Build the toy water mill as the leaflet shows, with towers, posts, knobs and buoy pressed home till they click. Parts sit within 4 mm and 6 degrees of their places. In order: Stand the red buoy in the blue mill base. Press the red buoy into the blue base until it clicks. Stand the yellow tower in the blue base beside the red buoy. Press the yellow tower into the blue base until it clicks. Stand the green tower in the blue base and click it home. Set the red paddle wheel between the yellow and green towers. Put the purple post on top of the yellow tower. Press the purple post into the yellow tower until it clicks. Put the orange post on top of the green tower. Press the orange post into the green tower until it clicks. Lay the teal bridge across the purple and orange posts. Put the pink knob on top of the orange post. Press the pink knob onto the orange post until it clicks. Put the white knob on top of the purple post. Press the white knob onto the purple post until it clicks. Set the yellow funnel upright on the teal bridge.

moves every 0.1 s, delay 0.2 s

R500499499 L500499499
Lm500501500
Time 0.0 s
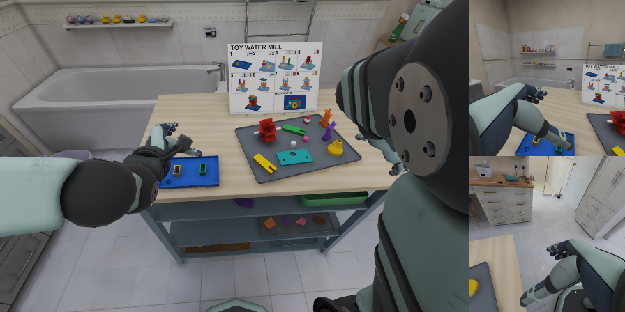C547 R585580330521584551571523433081t513490603i518589604m503590605r489590602e528506263 L473575335549559564567521429081t513510603i518411604m503411605r489410602e422518258 E484547

Li498500500m500516499r500509501
Li496500500m500537488r500536496
Li496500500m501548468r502554473
Li497500500m502537463r502545457
Lm502517472r502522461
Lm501504487
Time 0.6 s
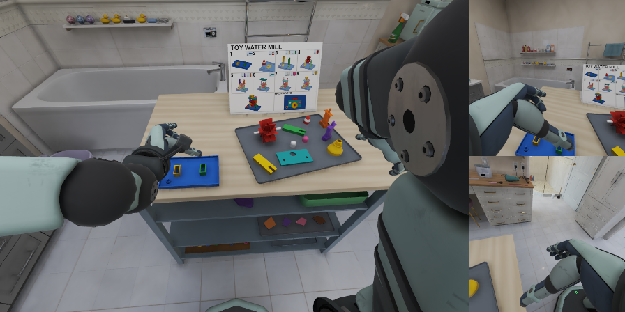C547 R585580330521584551571523433081t513490603i518589604m503590605r489590602e528506263 L473575335549559564567521429062t513510603i514411604m504459578r491463579e421518258 E484547

Lm500501494r500501493
Lm500500496r500500496
Rm500499500
Ri498500500m500484499r500491501 Lr500499498
Ri496500500m500463488r500464495
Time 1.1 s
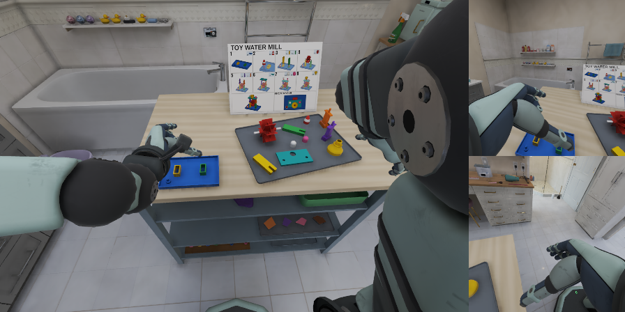C547 R585580330521584551571523433081t513490603i518589604m503589605r489590602e528506263 L473575335549559564567521429061t513511603i513411604m505463563r491467557e421518258 E484547

Ri496500500m501452468r502446473
Ri497500500m502463463r502455456
Rm502483472r502479460
Rr501496477
Rm500498494
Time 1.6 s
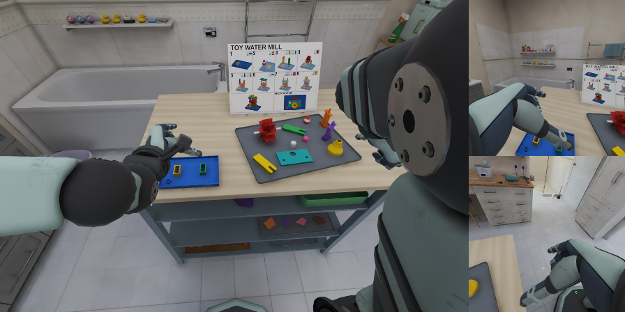C547 R585580330521584551571523433061t513490603i513589604m505537570r491533564e528506263 L473575335549559564567521429061t513511603i513411604m505463563r491466556e421518258 E484547

Rm500500496r500500497
R501501501501497500500 L493502498
R501502505502493499500 L480505498499499499500
R502504510502489499500 L466508497498498499500
R501505514503485498500 L455510496498497499500
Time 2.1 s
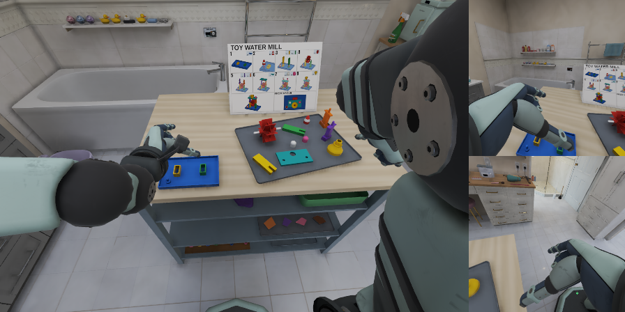C547 R585581331519583553574523437061t513489603i513589604m505537563r491534556e528506263 L469576335549559564568520429061t513511603i513411604m505463563r491466556e417520256 E484547

R502506516504483498500 L450512495497496498500
R503506517504482498500 L447513495497496498500
R504507517504482498500 L447513492497497498500e452538467
R504507518504481498500 L448513488497497499500e456540462
R504507517504481498500 L449513484497496499500e464540459
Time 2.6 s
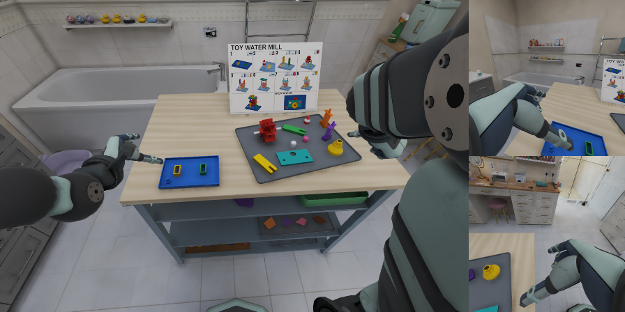C547 R586584340504579561590524463061t513489603i513589604m505537563r491534556e534505265 L444583332547561564573515433061t513511603i513411604m505463563r491466556e394534243 E484547

R505507516504482498500 L451512480497496499500e470541455
R504507514504482498500e515500509 L453511475497496499500
R503507512505481498500e511501509 L455511471497497499500
R501507510505481497500e509501510 L457512467497497498500
R500507508504481498500e511501510 L459512463497497498500
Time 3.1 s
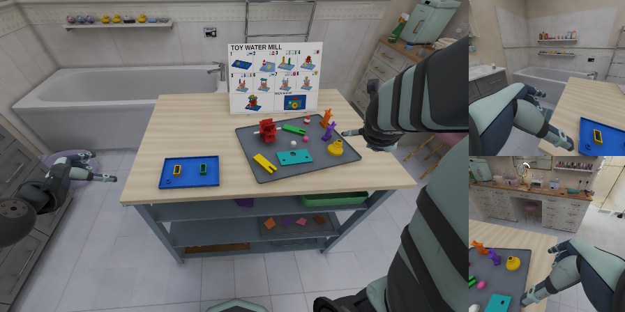C547 R587588349485574565597522497061t513489603i513589604m505537563r491534556e542504269 L418590321544564564577509437061t513511603i513411604m505463563r491466556e379557218 E484547

R500507505503481498500e514501509 L463511460497496499500
R500508503504482498500e516501508 L466511458497496499500
R499508501504482498500e519501508 L468510457497497499500
R498508499504481498500e522502507 L468510457497497499500e521547466
R497507496504481498500e524502506 L469509459498497499500e522531466
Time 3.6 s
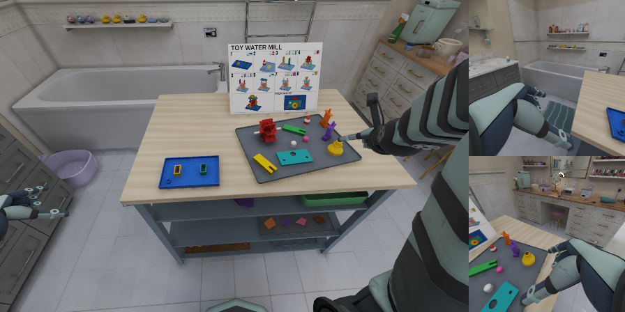C547 R585592352466571562593517531061t513489603i513589604m505537563r491534556e549505274 L398596300542565563581504441061t513511603i513411604m505463563r491466556e382589196 E484547

R497507494504481498500e526503505 L471509461498497499500e522519468
R496507492504481498500e528503504 L477507468498498499500e518510474
R494508490503481498500e530505504 L483505477498498500500e513502480
R493508488503481498500e530506504 L490502487e507498488
R493508487504481498500e529508505 Le503498495
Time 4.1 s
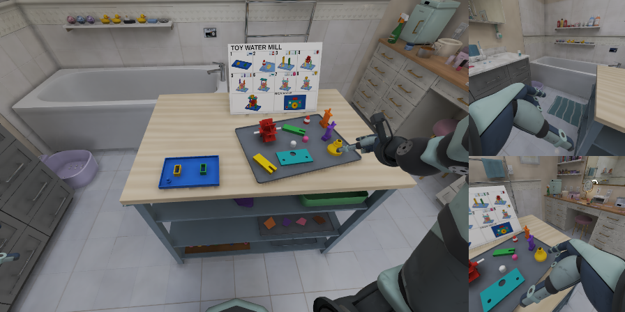C547 R582596349449568552578511562061t513489603i513589604m505537563r491534556e563506277 L384601282541567562583500445061t513511603i513411604m505463563r491466556e393599181 E484547

R493508487504481498500e528509506
R493507487504481498500e525510507 L501499499
R493506488504482498500e521511509
R494506489504483498500e516511511
R495505490503486499500e512510511
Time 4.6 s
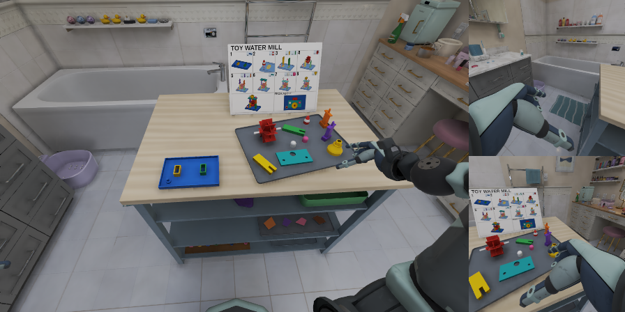C547 R577599342436567537553504585061t513489603i513589604m505537563r491534556e576511280 L383601281540567562584500445061t513511603i513411604m505463563r491466556e393598180 E484547

R496504492502490499500e508508509
R498502495501494499500e504504505
Re502502502
hold
hold
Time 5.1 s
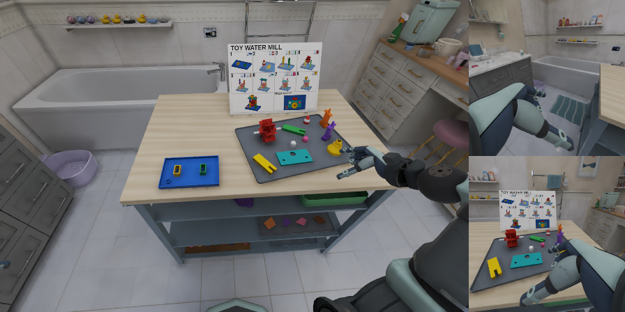C547 R575601339432567529539500592061t513489603i513589604m505537563r491534556e579514284 L383601281540567562584500445061t513511603i513411604m505463563r491466556e393598180 E484547

hold
hold
hold
L501499499
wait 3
B503496502
B509485507
B518471514
B525460520
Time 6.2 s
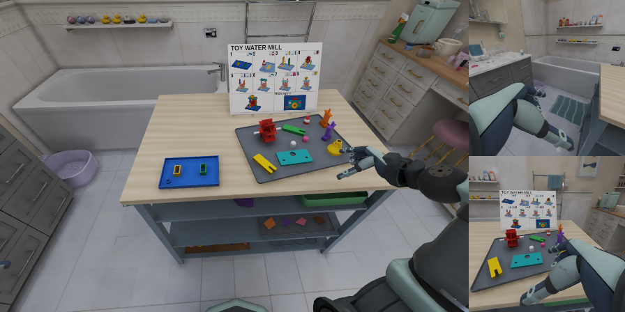C547 R576601339432567529539500592061t513489603i513589604m505537563r491534556e581514286 L384601281541567562584500445061t513511603i513411604m505463563r491466556e395598181 E484547

R506504504 B528455522
B527458520
B521467516
B513480510
hold
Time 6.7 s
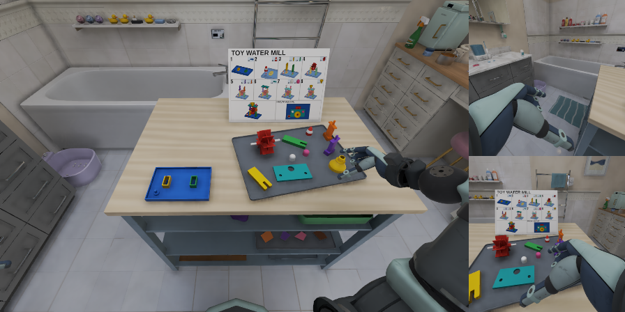C547 R575602338431567529539501592061t513489603i513589604m505537563r491534556e578514284 L383600281540568562584501445061t513511603i513411604m505463563r491466556e393598179 E484547

hold
hold
hold
hold
hold
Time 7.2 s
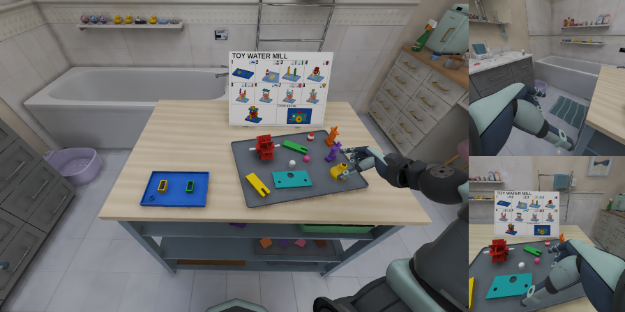C547 R576601339432567529539499592061t513489603i513589604m505537563r491534556e580514284 L384601281541567562584500445061t513511603i513411604m505463563r491466556e394599180 E484547

L501499499
hold
hold
hold
R502502510499503499500t500501500i500499500e487502513
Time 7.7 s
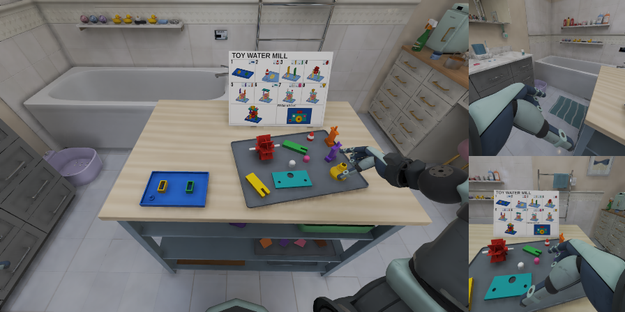C547 R576601339432567529539500592061t513489603i513589604m505537563r491534556e579514284 L383601281540567562584500445061t513511603i513411604m505463563r491466556e393598180 E484547

R503504522497507497500t500504501i500496501e474504525
R504507533496511496500t500508501i500493501e463505529
R505508540495514495500t500510501i500491501
R506509544495515495500t500511500i500489500
R506508545495516494500t500511500i500489500e456510521
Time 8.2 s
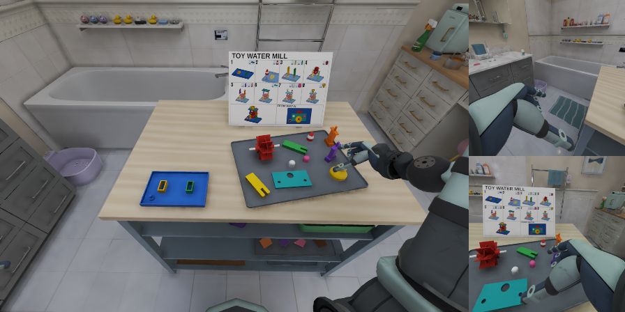C547 R577604349439571533550502587052t513495604i513583605m505537563r491534556e566516294 L383601281540567562584500445061t513511603i513411604m505463563r491466556e393598180 E484547

R506509546494517494500t500511500i500489500
R506508547495517494500t500516499i500484499m500500499r500500499
R505509547495516494500t500502500i500499500r501500500
R506509547495517494500t500501500i499500500r501500500
R507509547494517494500r500500501
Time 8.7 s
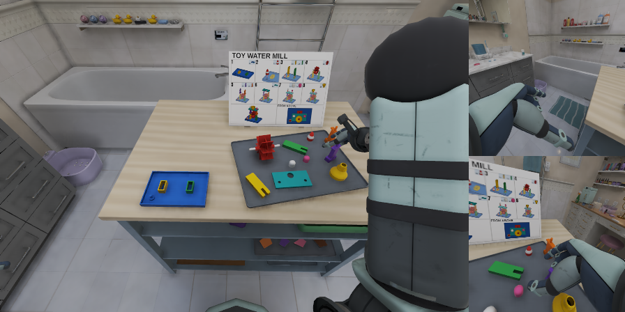C547 R580609374457581540572504569025t513513604i513564605m505537562r491534555e545525305 L383601281540567562584500445061t513511603i513411604m505463563r491466556e394598179 E484547

R506510546494516494500
R505516538496513495500m500500501r499500500
R502522529498509497500
R500522517499505498500
R500518508
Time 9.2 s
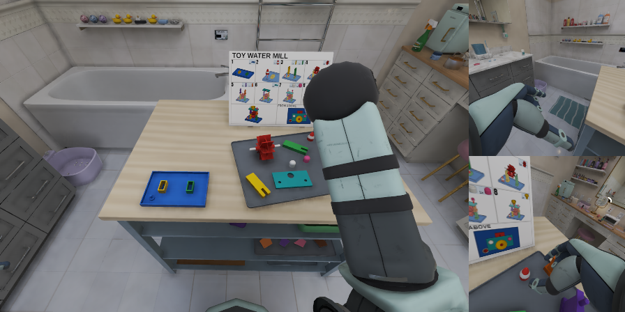C547 R583617396476588541587501549028t513512604i512567605m505537562r491534556e539540314 L383601281540567562584500445061t513511603i513411604m505463563r491466556e394599179 E484547

R500510502
hold
hold
R501510498
R501519498
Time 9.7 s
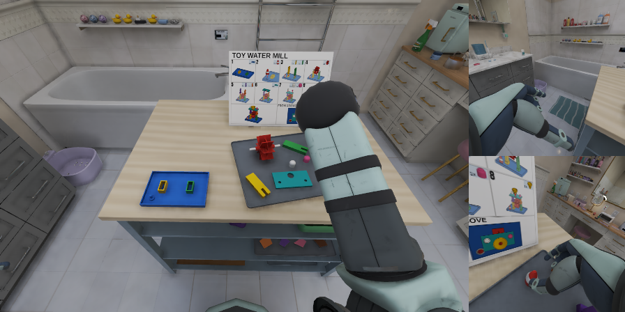C547 R583623400478589541589500546028t513512604i512567605m505537563r491534556e539544316 L383601280540567562584500445061t513511603i513411604m505463563r491466556e394599179 E484547

R501524499e499517507
R500521501e500517507
R499518502e500515505
R499514503e500513504
R499508501
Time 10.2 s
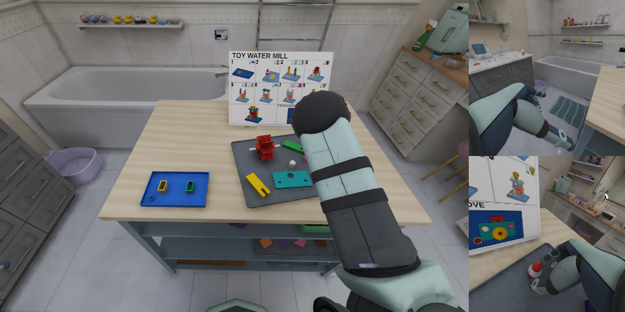C547 R582632400478589541589500546028t513512604i512567605m505537563r491534556e539551319 L383601280540567562584500445061t513511603i513411604m505463563r491466556e394599179 E484547

hold
Rt499500500
hold
Rt499501500i501498500
R500503500t499505500i500495500
R500504500
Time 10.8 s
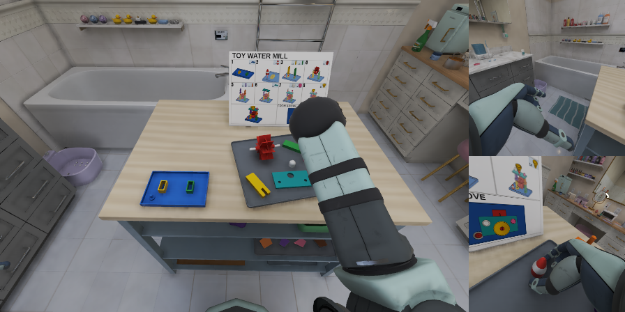C547 R582635401478589541589500546027t513512604i512567605m505537563r491534556e539553320 L383601281540567562584500445061t513511603i513411604m505463563r491466556e394599179 E484547

Ri500495500
Rt499504500i500495500
Rt499504500
Rt499504500i500495500
Rt499505500i500495500
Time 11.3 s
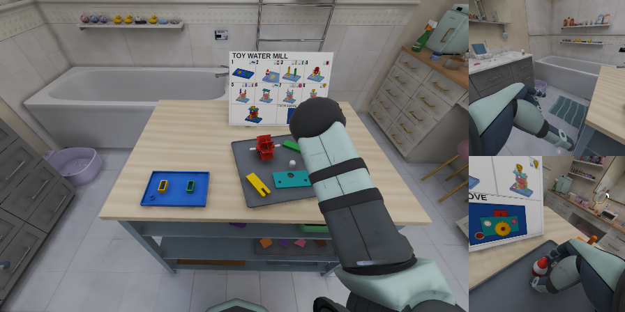C547 R582635402478588541589500546021t514515605i513561605m505537563r491534556e539553320 L384601281541567562584500445061t513511603i513411604m505463563r491466556e394598180 E484547

Ri500495500
Rt499505500i500495500
R501502499t498505500i500495500
R501491499t498506500i500494500
R500478498t498506500i500494500
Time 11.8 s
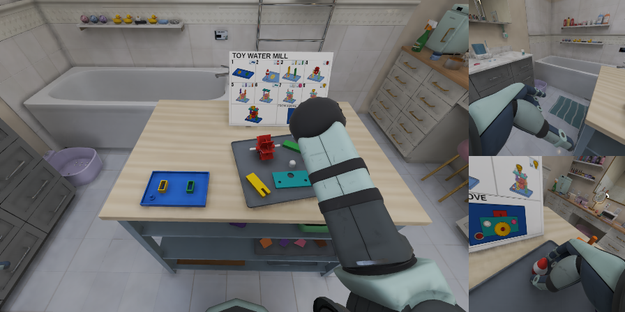C547 R582635402479589541589500546015t514519605i513555606m505537563r491534556e539553320 L384601281540567562584500445061t513511603i513411604m505463563r491466556e394598180 E484547

R497463497500499500500t500504499i500496499m500500499
R491458493500496500500t502508498i502492497m500500498r500500498
R478463487500491500500t502512496i502488495m500500497
R467472483500487500500t502512497r500500497
R458480480500484500500t502513497i502488497m500500497e477479480
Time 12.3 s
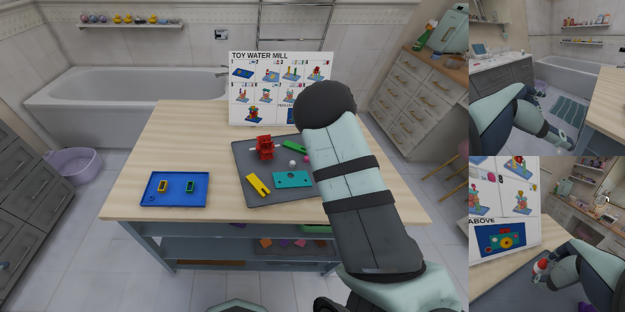C547 R577619399476589539586500551012t513521605i513553605m505537561r491534554e536540314 L383601280540567562584500445061t513511603i513411604m505463563r491466556e394599179 E484547

R454484478500482500500i502488497r500500498e476482479
R452486477500481501500m500500497r500500498e480482478
R452486477500482501500e491477477
R453486477500482500500m500500497r500500498e503472475
R453486477499481500500e509472476
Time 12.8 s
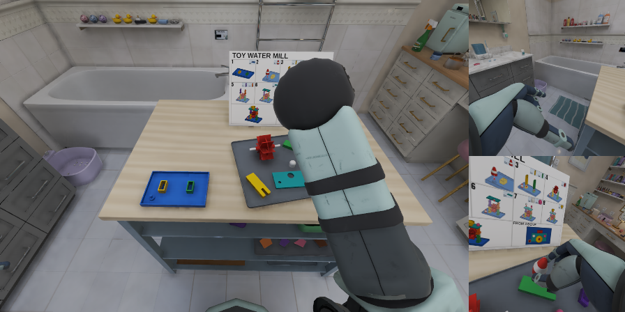C547 R553610387464588530566501575011t513521605i513553606m505537557r491534551e526529302 L384601281541567562584500445061t513511603i513411604m505463563r491466556e394598179 E484547

R453488477499481501500m500500498r500501498e509476478
R452489478500481501500m500500498r500501498e505481480
R451492478500481500500e505486483
R450494477500481500500e503489485
R451496477500481501500m500501499r500501499e500492488
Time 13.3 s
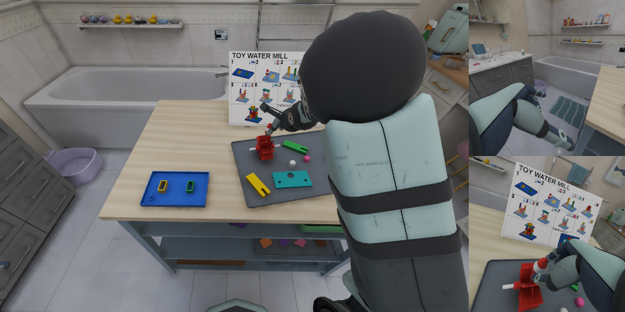C547 R526604375456588516536501593011t513521605i513553606m506537554r491535548e529517290 L384601281540567562584500445061t513511603i513411604m505463563r491466556e394598179 E484547

R451499477500481501500e502494492
R450501478500481500500e500497495
R450503478499482500500e501499499
R451506477499482500500e500501502
R451508477500481501500e497504505
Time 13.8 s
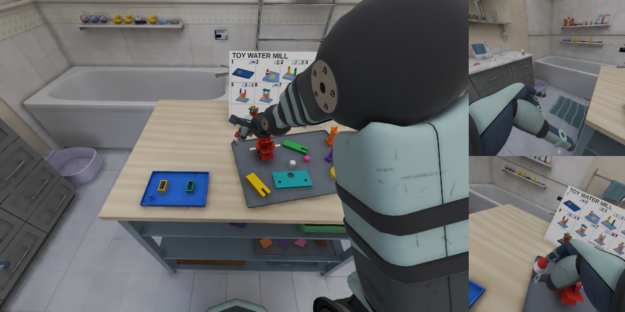C547 R500604362453588501503501600012t513521605i513553606m506538553r491536547e529514286 L384601281540567562584500445061t513511603i513411604m505463563r491466556e394598179 E484547

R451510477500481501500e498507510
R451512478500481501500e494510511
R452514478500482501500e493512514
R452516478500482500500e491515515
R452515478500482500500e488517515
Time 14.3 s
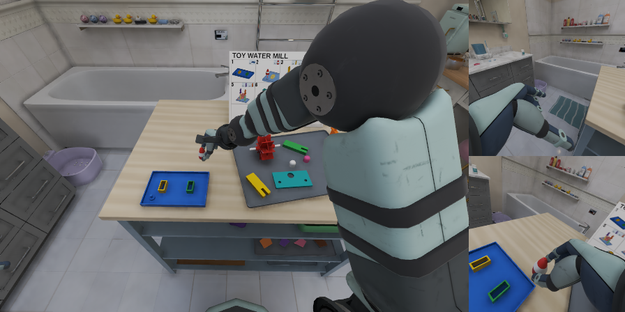C547 R473610350455588485469501595012t514521605i513553606m506538553r491536547e527518290 L384601281540567562584500445061t513511603i513411604m505463563r491466556e394598179 E484547

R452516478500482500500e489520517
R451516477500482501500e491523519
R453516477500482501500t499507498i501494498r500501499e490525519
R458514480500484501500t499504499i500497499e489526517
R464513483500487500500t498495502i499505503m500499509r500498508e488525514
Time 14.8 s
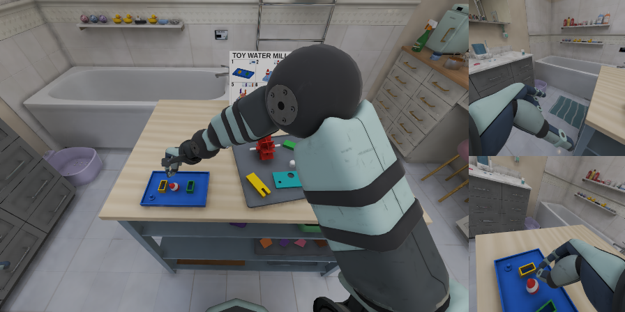C547 R448618338462588471440501580000t515532602i515542603m506538553r491536547e522528299 L384601281540567562584500445061t513511603i513411604m505463563r491466556e394598179 E484547

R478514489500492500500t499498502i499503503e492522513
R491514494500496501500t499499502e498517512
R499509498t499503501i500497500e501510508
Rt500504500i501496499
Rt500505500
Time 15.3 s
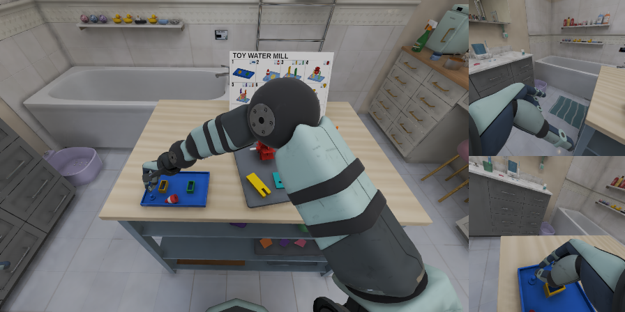C547 R437625332466588466430501571000t513530604i514545606m506537562r491534555e519538305 L384601281540567562584500445061t513511603i513411604m505463563r491466556e394598179 E484547

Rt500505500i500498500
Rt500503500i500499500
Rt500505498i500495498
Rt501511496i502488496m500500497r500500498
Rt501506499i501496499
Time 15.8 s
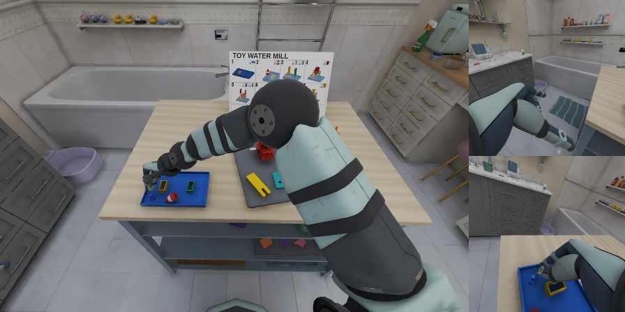C547 R437625333466588466430501571000t512533605i514542605m506537562r491534555e519538305 L384601281541567562584500445061t513511603i513411604m505463563r491466556e394598179 E484547

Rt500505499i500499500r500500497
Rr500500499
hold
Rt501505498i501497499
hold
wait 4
